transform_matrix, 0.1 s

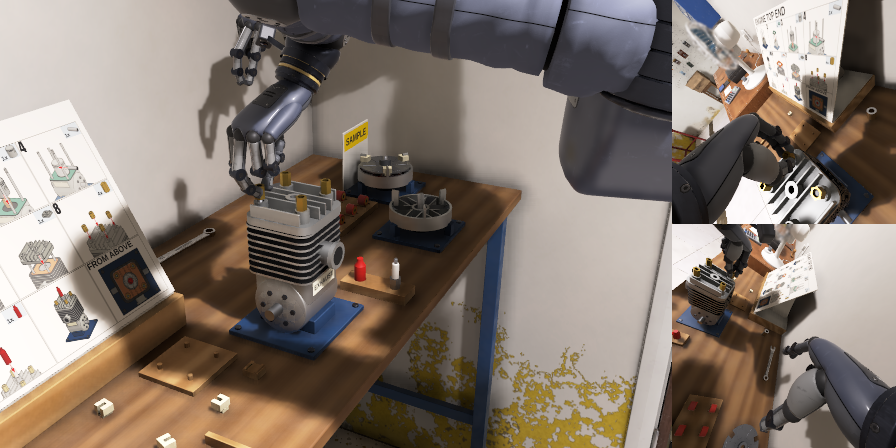R 601 -327 1092, 0 0 -100, 48 88 0, 96, tips 15 -12 123, 24 104 125, 7 106 125, -10 40 66, -21 39 59. L 507 -4 1021, 1 0 -100, -54 -84 0, 6, tips 16 -35 124, 24 -56 125, 6 -57 125, -10 -40 63, -21 -39 57. Base. Camera 176 841 1380, 24 -88 -42, -97 -25 -1
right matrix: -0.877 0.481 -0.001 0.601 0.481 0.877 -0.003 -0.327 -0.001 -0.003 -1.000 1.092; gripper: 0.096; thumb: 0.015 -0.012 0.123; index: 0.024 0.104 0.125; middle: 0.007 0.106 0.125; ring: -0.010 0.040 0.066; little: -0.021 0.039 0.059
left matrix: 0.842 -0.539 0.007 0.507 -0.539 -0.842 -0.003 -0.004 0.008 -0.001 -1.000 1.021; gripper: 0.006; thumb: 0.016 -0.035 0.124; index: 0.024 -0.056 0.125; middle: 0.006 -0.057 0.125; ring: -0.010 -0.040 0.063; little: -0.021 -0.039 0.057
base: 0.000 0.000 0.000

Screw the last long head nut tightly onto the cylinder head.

right matrix: -0.877 0.481 -0.001 0.600 0.481 0.877 -0.003 -0.326 -0.001 -0.003 -1.000 1.092; index: 0.024 0.105 0.124
left matrix: 0.634 -0.773 0.005 0.506 -0.773 -0.634 -0.005 -0.003 0.007 -0.001 -1.000 1.021; gripper: 0.000; thumb: 0.016 -0.047 0.120; index: 0.022 -0.051 0.123; middle: 0.006 -0.051 0.123; ring: -0.010 -0.040 0.061; little: -0.020 -0.040 0.055
